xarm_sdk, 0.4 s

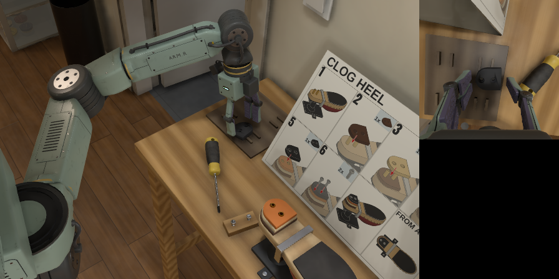R 725 230 848, 3 -18 -98, -94 -35 3, 64. Base. Camera 319 -461 1691, 28 60 -75, 91 -42 0
arm.set_servo_cartesian([725.5, 229.8, 847.8, 178.2, -10.3, -69.5])
arm.set_gripper_position(457)
base.move(0.0, 0.0, 0.0)

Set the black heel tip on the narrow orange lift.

arm.set_servo_cartesian([725.9, 228.0, 832.6, 178.0, -10.2, -69.4])
arm.set_gripper_position(322)
